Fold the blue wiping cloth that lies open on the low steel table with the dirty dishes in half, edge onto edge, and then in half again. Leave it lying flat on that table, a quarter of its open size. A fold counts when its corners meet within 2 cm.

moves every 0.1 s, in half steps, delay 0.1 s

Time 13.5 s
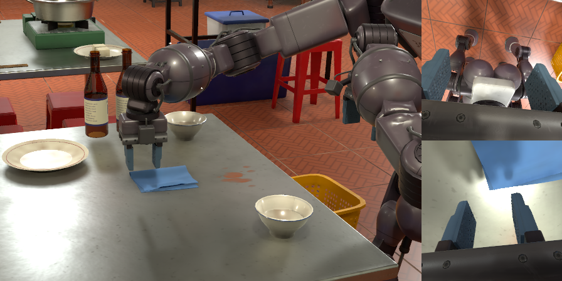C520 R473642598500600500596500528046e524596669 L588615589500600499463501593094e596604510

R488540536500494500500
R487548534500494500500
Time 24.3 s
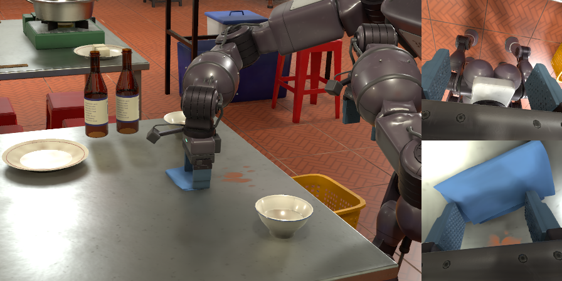C520 R502655613498600505474494596075e525598694 L588615589500600499463501593094e596604510

R501510502500498500490
R501510502502500499490
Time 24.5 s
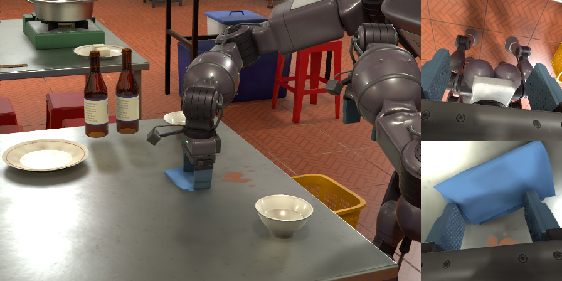C520 R502655613498600505470494595075e525598694 L588615589500600499463501593094e596604510

hold
R501508502504502500509
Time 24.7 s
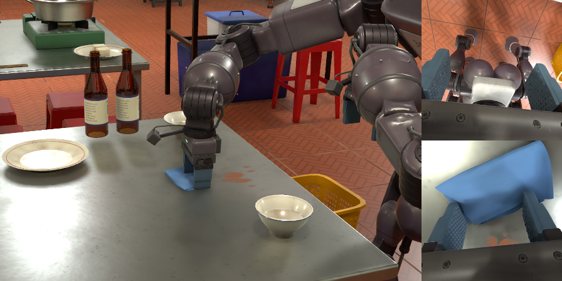C520 R502655613498600504470495595066e525598694 L588615589501600499463501593094e596604510

hold
hold
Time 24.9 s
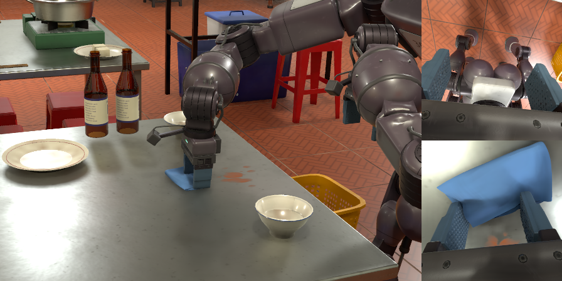C520 R502655613498600505470495595065e525598694 L588615589501600499463501593094e596604510

hold
hold
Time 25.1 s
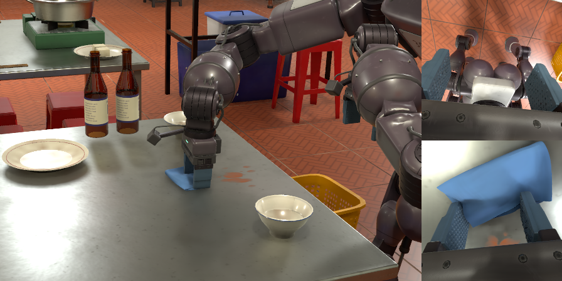C520 R502655613498600505470495595065e525598694 L588615589501600499463501593094e596604510

hold
hold
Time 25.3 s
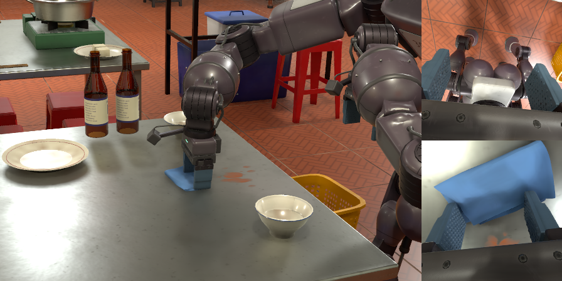C520 R502655613498600505470495595074e525598694 L588615589500600499463501593094e596604510

R501508502502500499492
R501508502502500499490
R502508499504502500490
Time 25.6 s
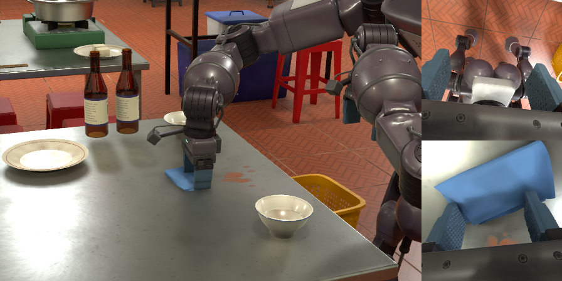C520 R502655613498600505470495595074e525598694 L588615589501600499463501593094e596604510

R504508494504502500500
R503508492504502500490
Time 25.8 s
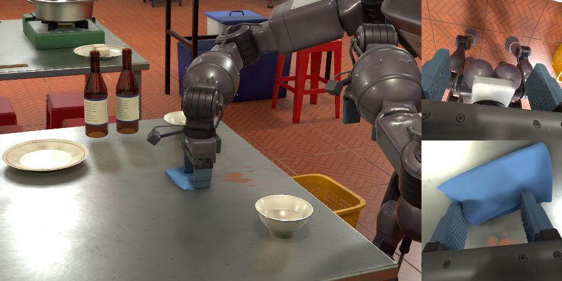C520 R502655613498600505470495595064e525598694 L588615589500600499463501593094e596604510

R503508492504500500490
R504508494504500500490
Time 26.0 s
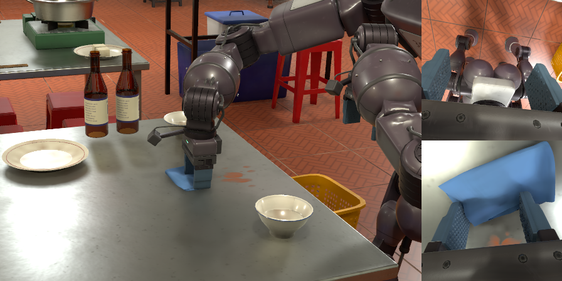C520 R503655612497600505470494595064e525598693 L588615589500600499463501593094e596604510

R504508494504502500500
R504510494504502500500
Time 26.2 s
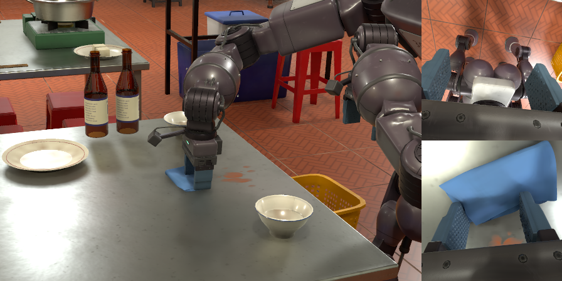C520 R503655611497600506469493595064e525598692 L588615589500600499463501593094e596604510

R503508497504502500494
R502508499504500500500
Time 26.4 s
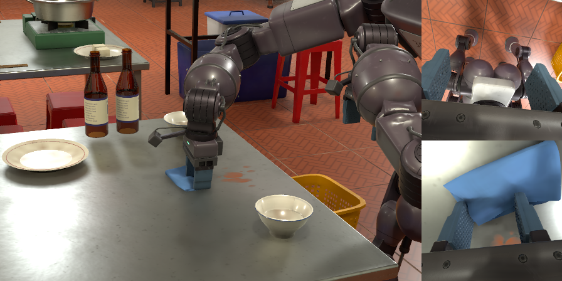C520 R503655610497600507470492595053e525598691 L588615589500600499463501593094e596604510

hold
hold
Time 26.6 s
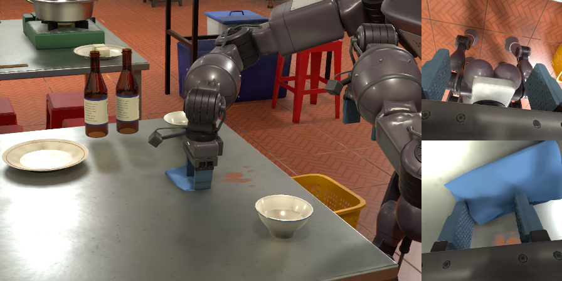C520 R503655610497600508470492595053e525598691 L588615589500600499463501593094e596604510

hold
hold
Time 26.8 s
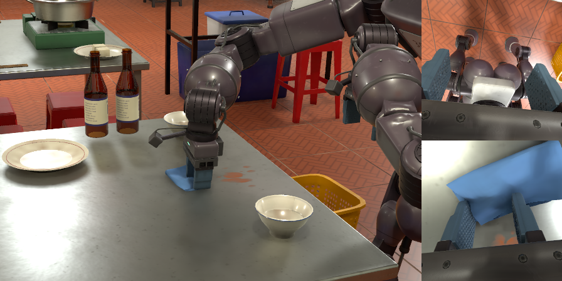C520 R503655610497600508469491595048e525598690 L588615589500600499463501593094e596604510

hold
R501500502e502506499
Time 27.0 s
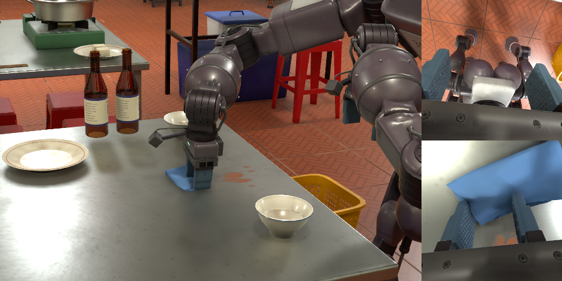C520 R503655610497600508469491595048e525598690 L588615589500600499463501593094e596604510

R501488502502502499500
R502470499
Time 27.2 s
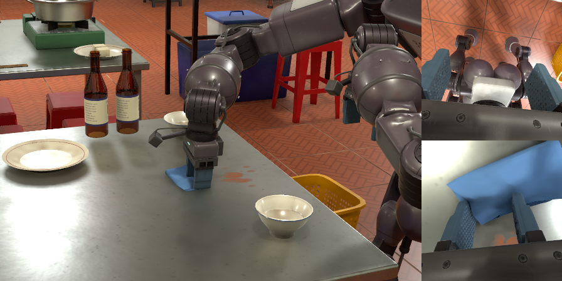C520 R503655610497600508470491595048e525599691 L588615589501600499463501593094e596604510

R502450499500502500540
R507428501497500497540
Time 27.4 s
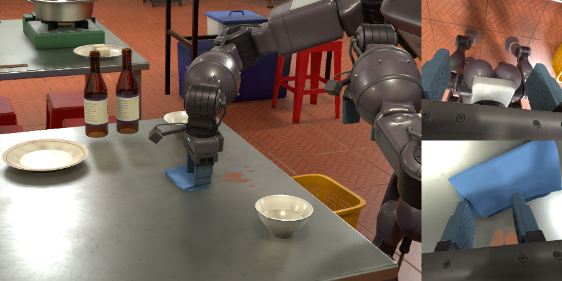C520 R503651610497600508470491595048e524598691 L587615589500600499463501593094e596604510

R513412505492500497540
R532414516489500496538
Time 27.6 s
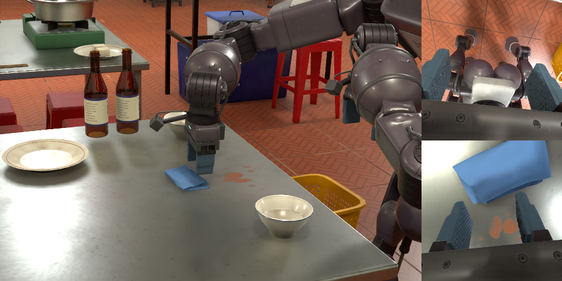C520 R504643610498600507470493595063e524595692 L587615589500600499463501593094e596604510

R548432524489500496500
R547464525
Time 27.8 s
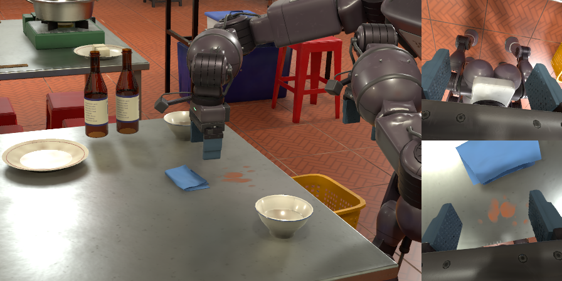C520 R508635612499600503470497595088e523592696 L588615589500600499463501593094e596604510

R534486517497502497500
R519500509
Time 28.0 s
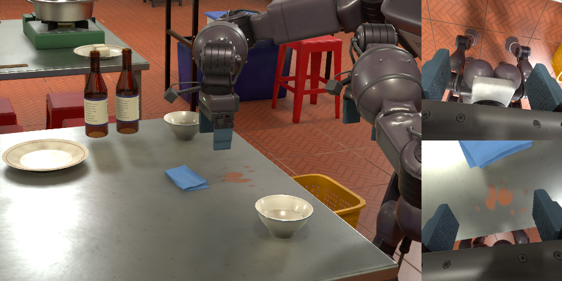C520 R512631615499600501470499595094e523590700 L588615589500600499463501593094e596604510

hold
hold
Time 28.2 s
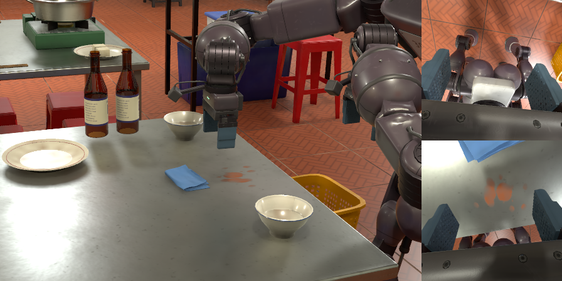C520 R514631615500600500470500596094e524590702 L587615589500600499463501593094e596604510

R500500500
hold
hold
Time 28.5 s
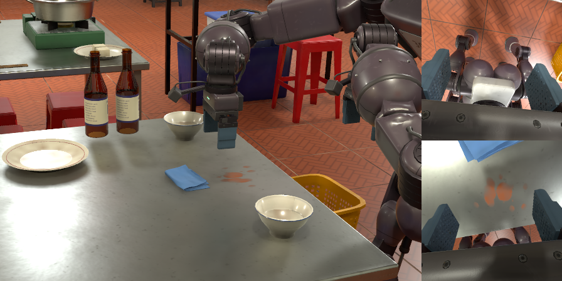C520 R514631615500600500470500596094e524590702 L587615589500600499463501593094e596604510

hold
R492508497500488500468
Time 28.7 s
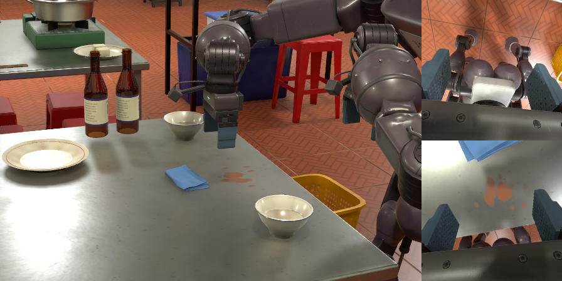C520 R514631615500600500470500596094e524590702 L588615589500600499463501593094e596604510

R482516495503476501500
R472532491503464503500
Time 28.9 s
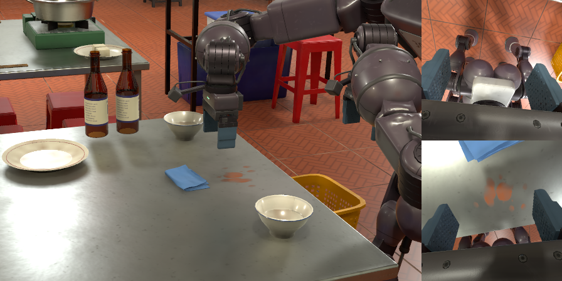C520 R514632615500600500468500595094e524590702 L588615589500600499463501593094e596604510

R466546487503456503500
R466562489503458501500
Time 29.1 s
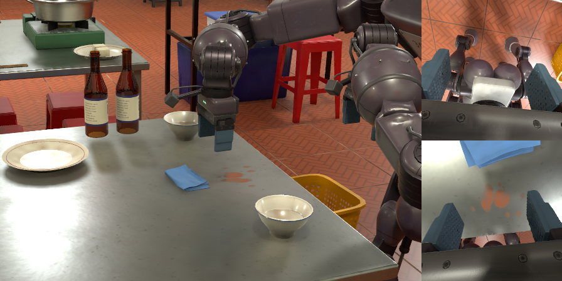C520 R511634614499600501457498590073e523590700 L588615589500600499463501593094e596604510

R472566493503464501500
R485566496503478501500
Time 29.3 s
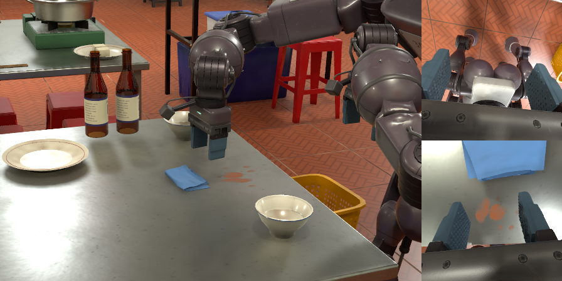C520 R507640613498600502443497582062e523592698 L588615589500600499463501593094e596604510

R490560498
R497552497
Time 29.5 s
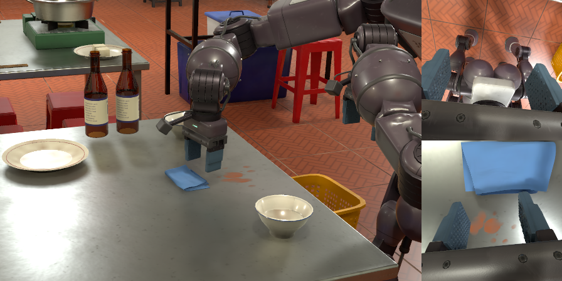C520 R505647613498600503436496577062e524594696 L588615589501600499463501593094e596604510

R497542499
R500528500
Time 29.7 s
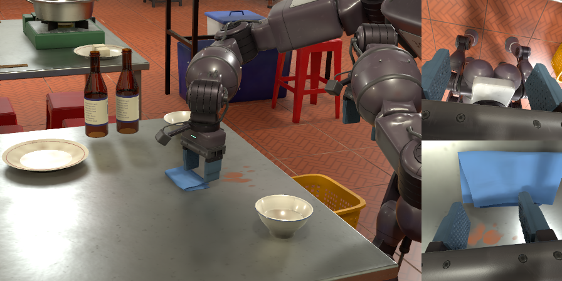C520 R505653612498600503436496576062e525597695 L588615589500600499463501593094e596604510

R500516500
hold
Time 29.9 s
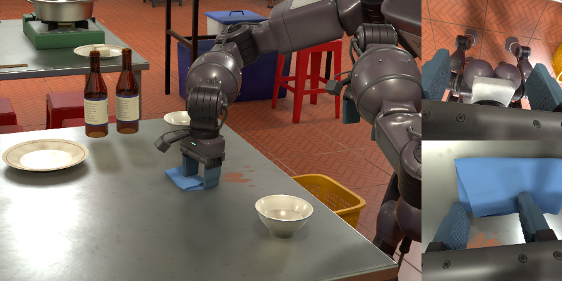C520 R504656612497600503436496577062e525598695 L588615589500600499463501593094e596604510

hold
hold
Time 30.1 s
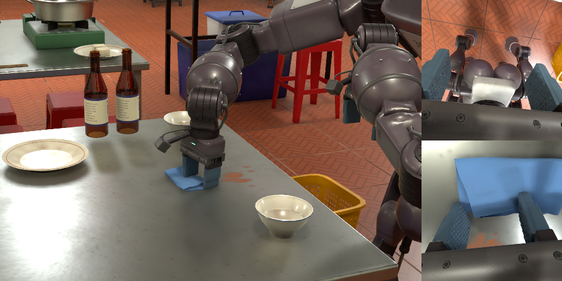C520 R504656612497600503436496577062e525598695 L588615589500600499463501593094e596604510

hold
R501510502502500499493
hold
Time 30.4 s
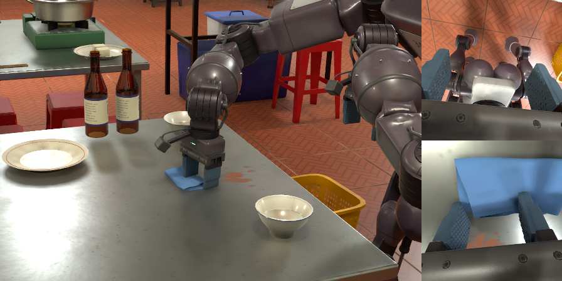C520 R504656612497600502436497577062e525598695 L588615589501600499463501593094e596604510

hold
R500510500503500501504
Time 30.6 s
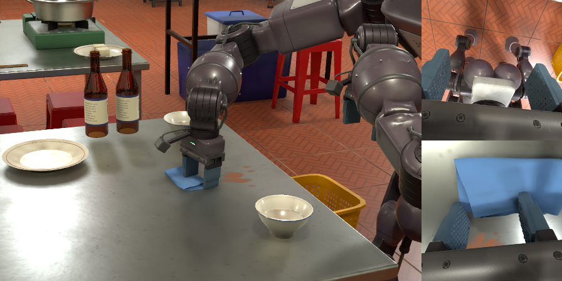C520 R504656612498600502436497576062e525598695 L588615589501600499463501593094e596604510

hold
hold
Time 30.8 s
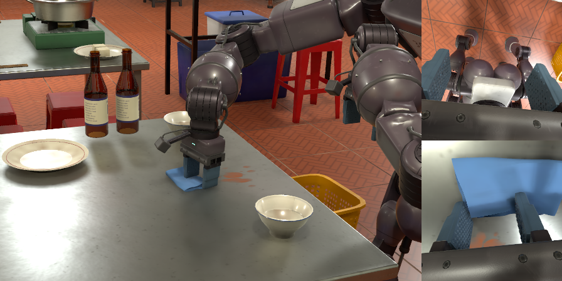C520 R505656612497600503436496576055e525598695 L588615589500600499463501593094e596604510

R501510502500502500495
R502510499
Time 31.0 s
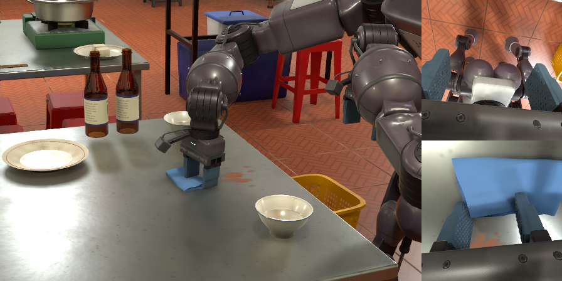C520 R504656612497600503436496576055e525598695 L588615589500600499463501593094e596604510

R504510498503500501494
R506508495
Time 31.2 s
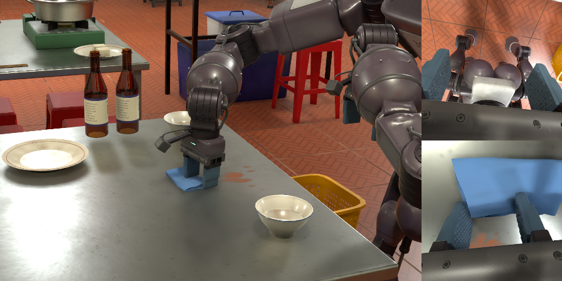C520 R505656612497600502436496577055e525598695 L588615589500600499463501593094e596604510

R506510495
hold
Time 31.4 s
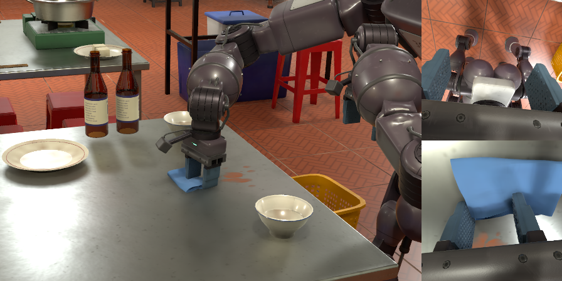C520 R505656611497600503436496577049e525598694 L588615589500600499463501593094e596604510

hold
hold
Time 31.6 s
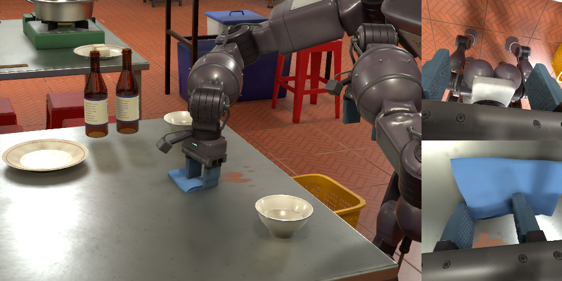C520 R505656611497600503436496577049e525598694 L588615589500600499463501593094e596604510

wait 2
R503500501
R503488501
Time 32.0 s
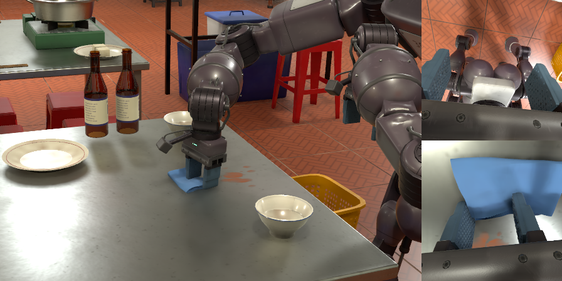C520 R505656611497600503436496577049e525598694 L588615589500600499463501593094e596604510

R500470500
R500452500500500500540
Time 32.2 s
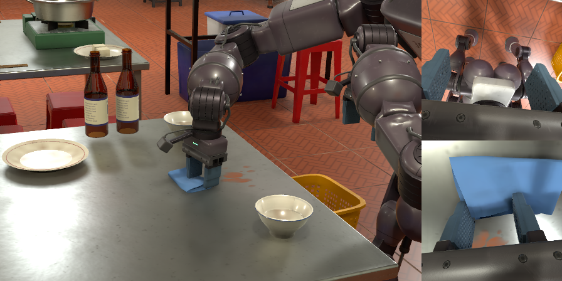C520 R506654611497600504436495576049e525598694 L587615589501600499463501593094e596604510

R503432503499500498540
R511420510497500497540
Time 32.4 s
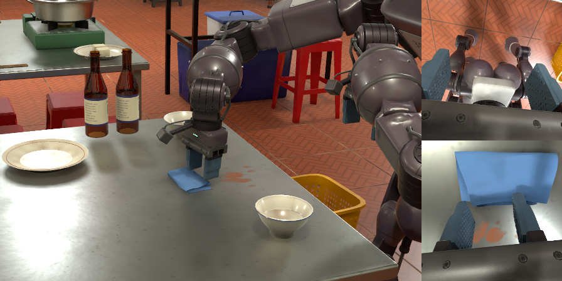C520 R506649611497600503436495576049e524596695 L588615589500600499463501593094e596604510

R523422527497500497540
R536442541496500495540
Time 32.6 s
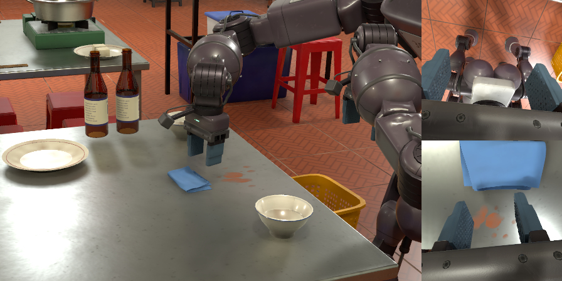C520 R507640612497600502436497576060e523592697 L587615589500600499463501593094e596604510

R533470538497500495527
R522488528
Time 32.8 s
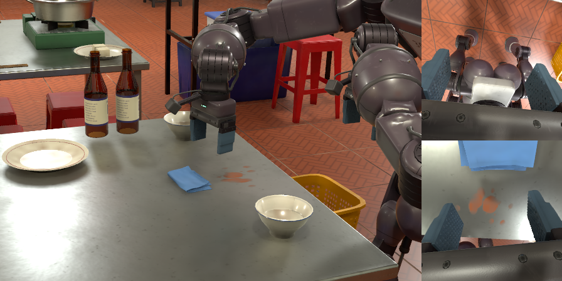C520 R511635617499600500435499576088e523589702 L588615589500600499463501593094e596604510

R513498514
hold
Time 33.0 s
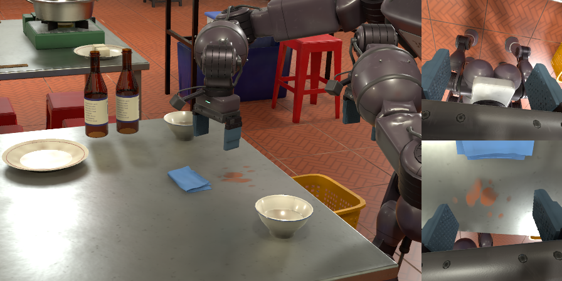C520 R513634619500600501436499576094e524588705 L588615589501600499463501593094e596604510

hold
hold
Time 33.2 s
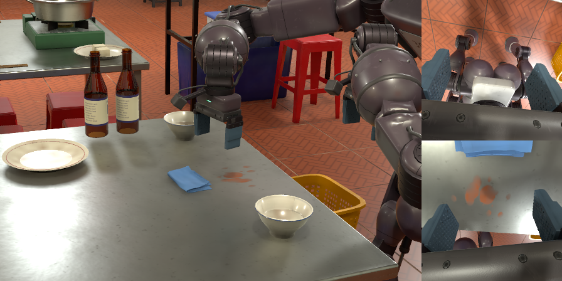C520 R513634620500600501436500577094e524588706 L588615589500600499463501593094e596604510

R500502500
R500502500498500501500
hold
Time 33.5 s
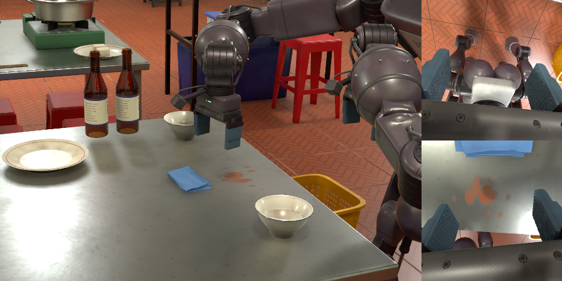C520 R513634620500600501436500576094e524588706 L588615589500600499463501593094e596604510

hold
hold
